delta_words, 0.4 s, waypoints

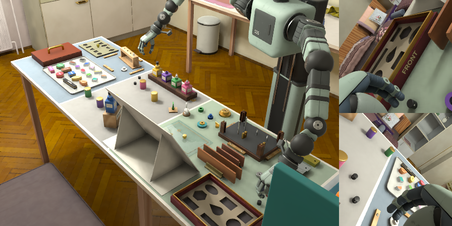R -120 819 1813, -6 100 -4, -90 -7 -43, 26, tips 13 21 104, 20 60 105, 5 59 104, -8 34 55. L 325 894 863, 0 100 0, 90 0 44, 26, tips 13 -20 105, 20 -58 105, 5 -59 105, -8 -34 55. Base. Camera 942, 0 56 83, 100 0 0

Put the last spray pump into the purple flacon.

R left 55 down 5 away 70 tipnear 1 cw 8 tipleft 2 open 1t500499501i500500501m500500500r500500500 L right 0t500500500i500500500m500500499r500500499 B500500500
